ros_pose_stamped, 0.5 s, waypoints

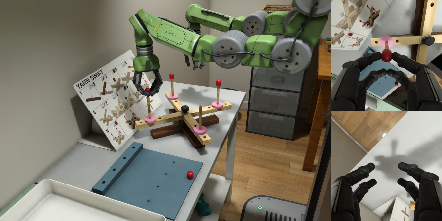R 557 -333 145, 0 0 -100, -72 70 0, 45, tips 19 -30 147, 18 30 147, -18 30 146, -18 -30 146. L 592 150 217, 0 0 -100, -81 -59 0, 17, tips 19 16 146, 18 -17 146, -18 -7 143, -18 8 143. Base. Camera 143 1050 703, 34 -80 -49, -93 -36 -5
right_pose: {position: {x: 0.5568, y: -0.3328, z: 0.1449}, orientation: {x: 0.390, y: -0.921, z: -0.001, w: 0.001}}
right_gripper: {position: 0.0446}
right_thumb: {thumb_x: 0.0187, thumb_y: -0.0304, thumb_z: 0.1468}
right_index: {index_x: 0.0184, index_y: 0.0302, index_z: 0.1466}
right_middle: {middle_x: -0.0184, middle_y: 0.0304, middle_z: 0.1464}
right_ring: {ring_x: -0.0184, ring_y: -0.0302, ring_z: 0.1460}
left_pose: {position: {x: 0.5916, y: 0.1496, z: 0.2171}, orientation: {x: 0.891, y: -0.455, z: -0.001, w: 0.001}}
left_gripper: {position: 0.0170}
left_thumb: {thumb_x: 0.0185, thumb_y: 0.0158, thumb_z: 0.1465}
left_index: {index_x: 0.0184, index_y: -0.0172, index_z: 0.1464}
left_middle: {middle_x: -0.0184, middle_y: -0.0065, middle_z: 0.1432}
left_ring: {ring_x: -0.0184, ring_y: 0.0082, ring_z: 0.1434}
base: {forward: 0.0000, left: 0.0000, turn_left: 0.000}

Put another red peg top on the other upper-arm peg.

right_gripper: {position: 0.0448}
right_index: {index_x: 0.0184, index_y: 0.0303, index_z: 0.1467}
right_middle: {middle_x: -0.0184, middle_y: 0.0303, middle_z: 0.1465}
right_ring: {ring_x: -0.0184, ring_y: -0.0309, ring_z: 0.1462}
left_pose: {position: {x: 0.5923, y: 0.1478, z: 0.2009}, orientation: {x: 0.891, y: -0.455, z: 0.000, w: 0.001}}
left_gripper: {position: 0.0021}
left_thumb: {thumb_x: 0.0185, thumb_y: 0.0088, thumb_z: 0.1441}
left_index: {index_x: 0.0184, index_y: -0.0054, index_z: 0.1425}
left_middle: {middle_x: -0.0184, middle_y: -0.0056, middle_z: 0.1435}
left_ring: {ring_x: -0.0184, ring_y: 0.0071, ring_z: 0.1426}
base: {forward: 0.0001, left: 0.0000, turn_left: 0.000}
